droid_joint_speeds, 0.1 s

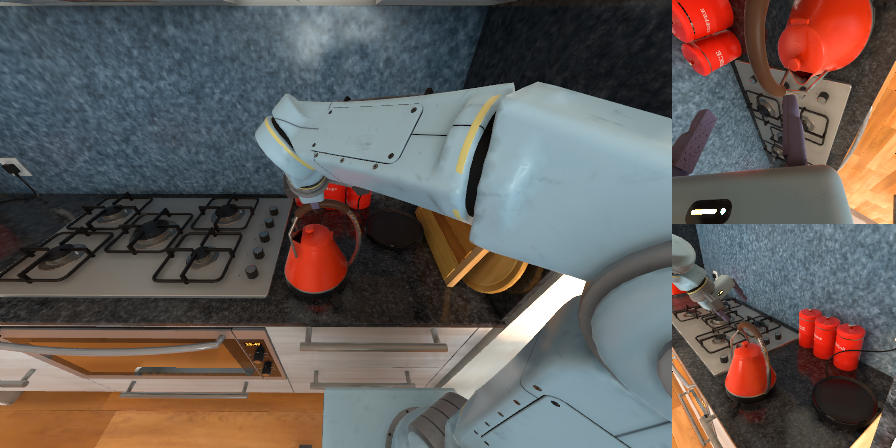R joints -29 -3 14 104 -43 68 -64, 409 231 1218, 51 -2 -86, -85 -13 -51, 72. Torso joints 490. Camera 25 185 1487, 76 0 -65, 0 -100 0

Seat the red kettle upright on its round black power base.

[0.00, -0.03, -0.03, 0.03, 0.13, -0.12, -0.12, 0.00, 0.000]
